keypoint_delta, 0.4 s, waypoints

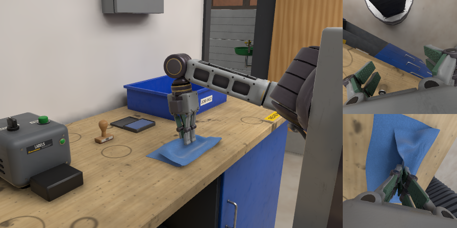R 54 373 886, 13 98 -12, 77 -18 -61, 2. L -211 280 131, 0 100 0, 13 0 -99, 112. Camera 413, 0 31 95, 100 0 0

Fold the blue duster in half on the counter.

R488501509503499498496501503 L500500500500500500500500500
